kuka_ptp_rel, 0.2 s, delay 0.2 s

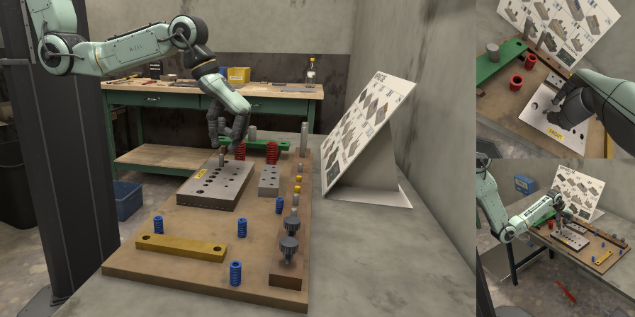R joints -49 5 101 0 -80 -4, 382 380 105, -10 -17 -98, 60 78 -20, 8, tips 19 37 148, 21 76 150, 8 52 90, -13 48 80. Torso joints 839. Base. Camera 1065 107 321, -86 39 -33, 41 91 2

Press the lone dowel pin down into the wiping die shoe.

PTP_REL {A1 -0.11, A2 1.21, A3 -2.41, A4 -0.04, A5 1.14, A6 0.10}
GRIP(8.4)
